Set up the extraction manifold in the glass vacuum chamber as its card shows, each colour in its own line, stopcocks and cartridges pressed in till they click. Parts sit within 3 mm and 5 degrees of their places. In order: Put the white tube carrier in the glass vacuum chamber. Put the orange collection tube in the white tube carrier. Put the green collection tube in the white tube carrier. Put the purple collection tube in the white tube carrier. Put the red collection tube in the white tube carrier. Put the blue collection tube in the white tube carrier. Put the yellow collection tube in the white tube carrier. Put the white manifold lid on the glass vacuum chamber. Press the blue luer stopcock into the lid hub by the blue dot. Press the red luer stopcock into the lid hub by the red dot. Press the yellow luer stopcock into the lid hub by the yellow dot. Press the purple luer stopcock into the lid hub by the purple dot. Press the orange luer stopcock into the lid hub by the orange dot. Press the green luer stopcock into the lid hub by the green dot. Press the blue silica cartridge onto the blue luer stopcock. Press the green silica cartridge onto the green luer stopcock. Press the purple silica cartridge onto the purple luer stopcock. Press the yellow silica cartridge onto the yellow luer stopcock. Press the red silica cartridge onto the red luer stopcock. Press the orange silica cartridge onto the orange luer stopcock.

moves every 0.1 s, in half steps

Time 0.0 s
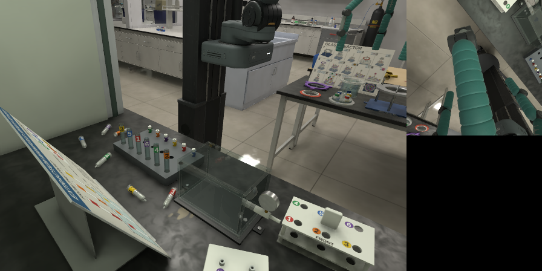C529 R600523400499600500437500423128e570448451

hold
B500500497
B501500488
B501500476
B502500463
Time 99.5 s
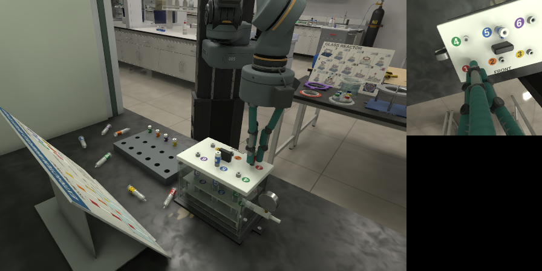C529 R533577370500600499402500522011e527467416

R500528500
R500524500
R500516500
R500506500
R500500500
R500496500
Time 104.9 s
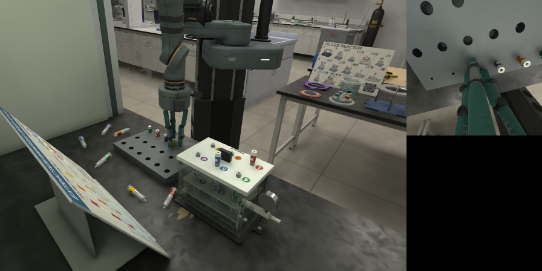C529 R482610439499600500402499521023e481477434

R500500500500500500477
hold
hold
hold
hold
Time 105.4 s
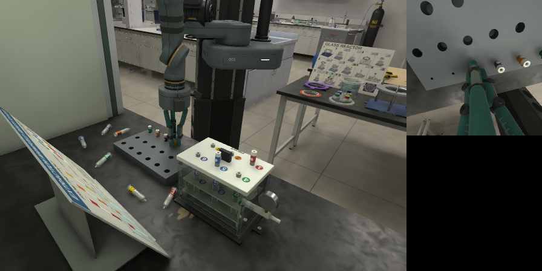C529 R482610439499600500402499521012e481477434

hold
hold
hold
hold
hold
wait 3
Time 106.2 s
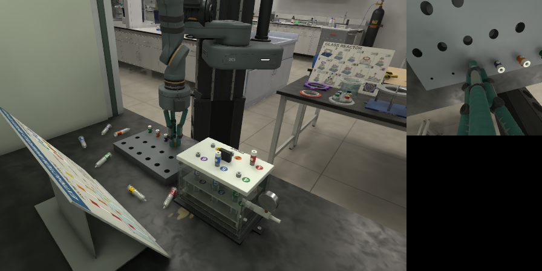C529 R482610439499600500402499521011e481477434

R500486500
R500466498
R506442489500500498500
R515426476
R530428453e543446573
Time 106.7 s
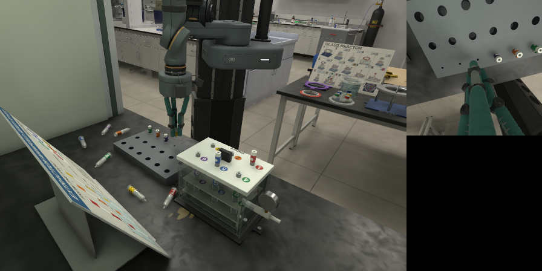C529 R483597435500600500402500521011e484466440

R543440431502498498500e546464554
R551440420
R552444414500498498500
R550450414500498500500
R548448416
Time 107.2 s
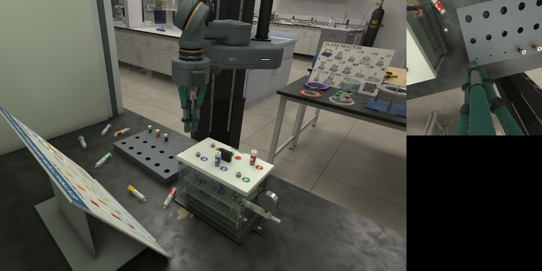C529 R496582414500600501402500519011e496458445

R547446418498498500500
R547446418
R547446418500498500500
R545452421500498500500
R536480438
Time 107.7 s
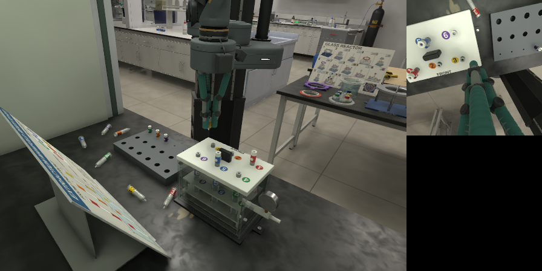C529 R509568393501600500402501518011e505456439

R523512460498498502500
R509530480
R503532492
R500520498
hold
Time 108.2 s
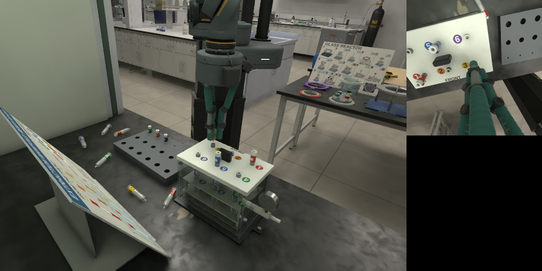C529 R511574389500600500401500517011e508460433

hold
hold
R500504500500506502500
R500510500500508502500
R502514500500506500500
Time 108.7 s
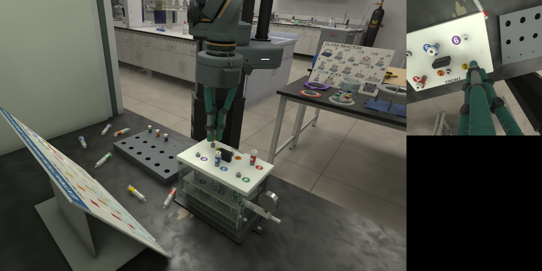C529 R511575389499600500402499520011e508460432

R502516500
R500518500
R498518500
R500520500
R500526500
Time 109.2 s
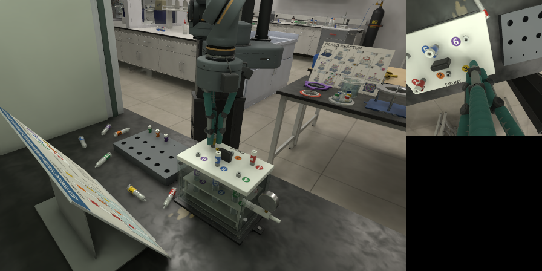C529 R511578389499600499402500521011e508462431

R500528500
R500524500
R500516500
R500506500
R500500500
R500496500
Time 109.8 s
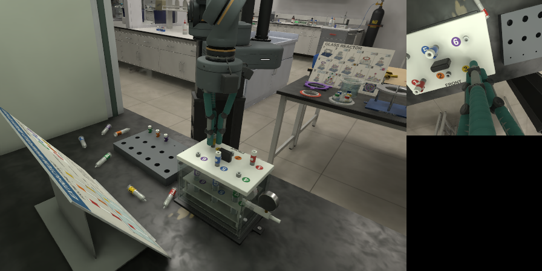C529 R511578389499600500402499521011e508462431

hold
hold
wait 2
R500498500500500502510
R500500500500500502508
hold
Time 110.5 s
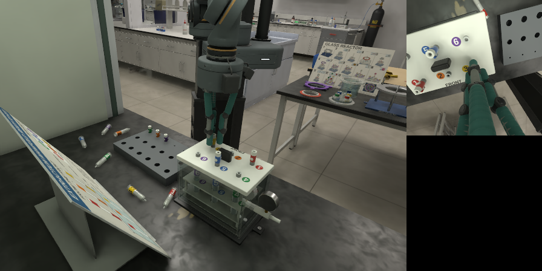C529 R511577389498600500402498521019e509462431

hold
hold
hold
R500486500
R500470500500500498500
R500456502
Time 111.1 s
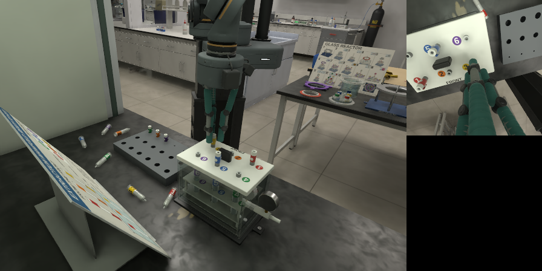C529 R511575389499600500402499521019e508460432

R497454507500500498504
R482476531
R462504558e470490541
R450526576e462494544
R445534581e463492538
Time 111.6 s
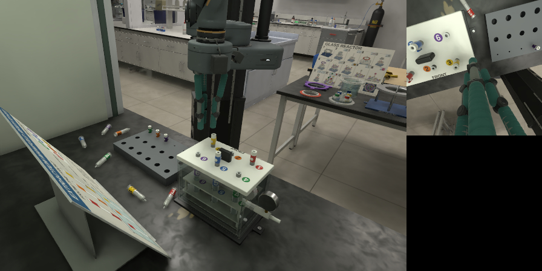C529 R504571400500600500402500521023e503455442

R447538580e462498534
R449540580e462500532
R447540580
R445538581
R447538580
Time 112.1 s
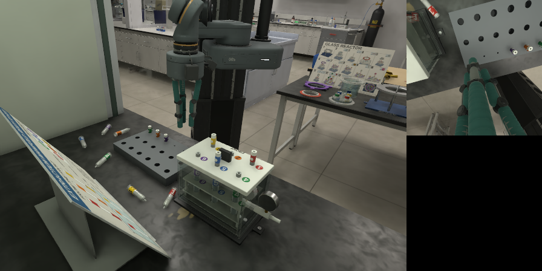C529 R489581421500600500402500521023e492455450

R447538580
R447538580
R447540580
R454544571
R462548556
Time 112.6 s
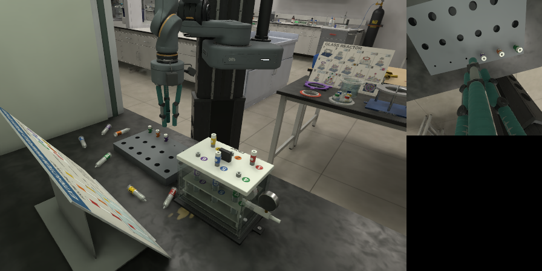C529 R475592442500600500402500521023e479461455

R478546531
R493536509
R502520500
hold
hold
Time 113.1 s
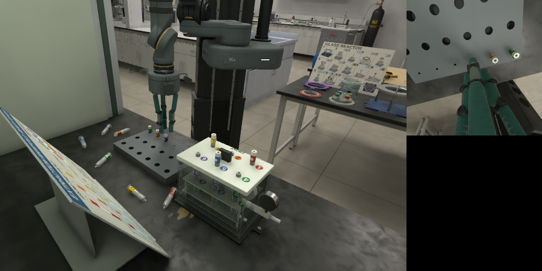C529 R473600446500600500402500521023e475467452

Re502502512
hold
hold
R500512500500498500500
R500524500
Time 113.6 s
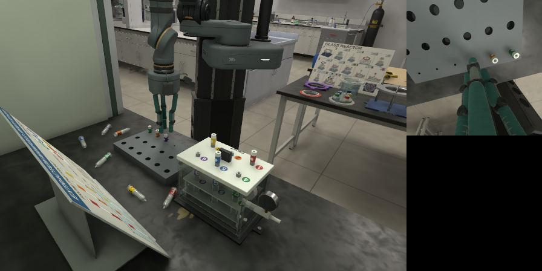C529 R473601446500600500402500521023e475468452

R498534500
R498536500e490534475
R500532500
R500524500
R500514500
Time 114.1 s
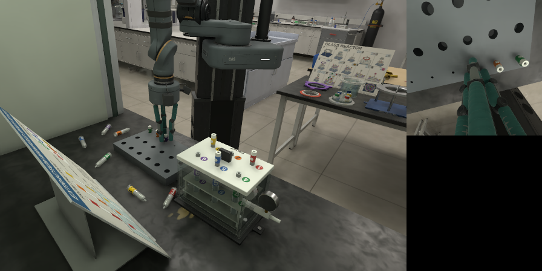C529 R473610447500600500402500520023e473476447

hold
hold
R500500500500500500476
hold
hold
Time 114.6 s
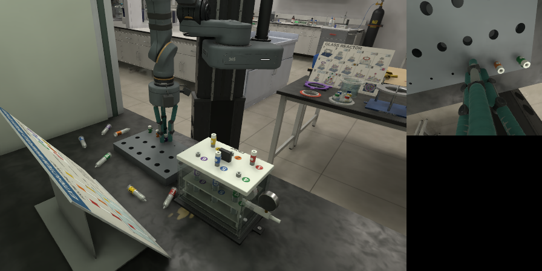C529 R473610447500600500402500520014e473477447

hold
hold
hold
hold
hold
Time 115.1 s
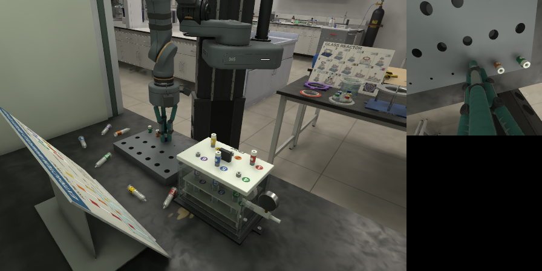C529 R473610447500600500402500520011e473477447

hold
hold
R500484500
R501466496
R511450476
R519444453
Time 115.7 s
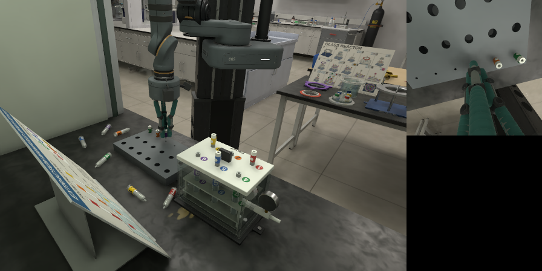C529 R473604445500600499402500520011e475471449

R530444429502498500500
R536450414
R537452408
R539452405500498500500
R539452407
